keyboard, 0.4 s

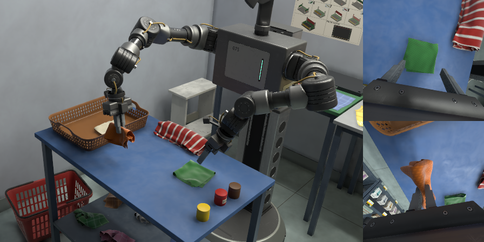R -187 799 1416, 15 97 -18, 68 3 73, 10. L 158 840 1325, -37 90 24, 61 4 79, 89. Base. Camera 947, 3 47 88, 100 -7 0

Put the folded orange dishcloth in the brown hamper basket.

R> a36 r13 w33 k1 j3 x5
